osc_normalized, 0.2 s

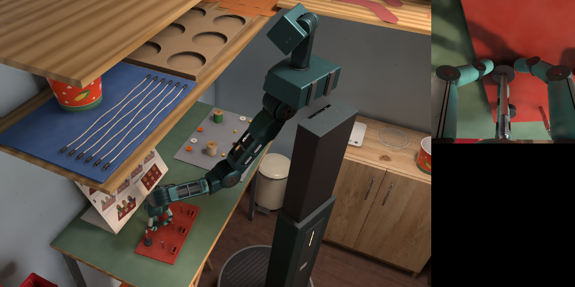R 288 441 905, 1 0 -100, -100 9 -1, 35, tips 0 -25 153, 23 13 152, -23 13 152. Base. Camera -610 916 2223, 56 -50 -66, -66 -75 1

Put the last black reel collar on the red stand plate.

[0.000, 0.000, 0.000, 0.000, 0.000, 0.000, 0.43, 0.000, -0.010, -0.001, 0.000, 0.000, 0.000, 0.000, 0.000, 0.000, 0.000, 0.000, 0.000]
